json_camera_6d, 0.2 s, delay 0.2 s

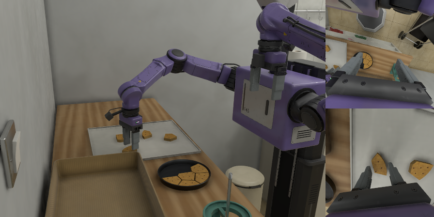R -126 141 1250, -1 95 31, -63 -25 73, 48. L 309 -52 948, -1 95 32, 34 30 -89, 94. Base. Camera 566, 1 -95 -32
{"right": {"position": [-0.126, 0.141, 1.250], "rotation": [-0.775, 0.189, -0.603, -0.632, -0.251, 0.733], "gripper": 0.048}, "left": {"position": [0.309, -0.052, 0.948], "rotation": [0.939, -0.102, 0.329, 0.344, 0.299, -0.890], "gripper": 0.094}, "base": [0.000, 0.000, 0.000]}

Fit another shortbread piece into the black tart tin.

{"right": {"position": [-0.126, 0.149, 1.252], "rotation": [-0.775, 0.189, -0.603, -0.632, -0.251, 0.733], "gripper": 0.048}, "left": {"position": [0.309, -0.052, 0.948], "rotation": [0.939, -0.102, 0.329, 0.344, 0.299, -0.890], "gripper": 0.094}, "base": [0.000, 0.000, 0.000]}
